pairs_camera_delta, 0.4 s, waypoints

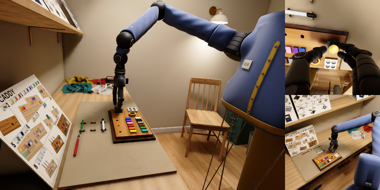R -141 51 973, -8 95 30, -32 -31 90, 34, tips 0 -29 177, 15 27 178, -15 27 178. Base. Camera 1237, 8 -95 -30

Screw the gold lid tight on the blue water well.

position x=-1 y=+1 z=+0 rotation rx=-0.1 ry=+0.1 rz=+0.0 grip=-22 thumb thumb_x=+0 thumb_y=+5 thumb_z=+0 index index_x=+0 index_y=-5 index_z=+0 middle middle_x=+0 middle_y=-4 middle_z=+0 | base forward=+0 left=+0 turn_left=+0.0
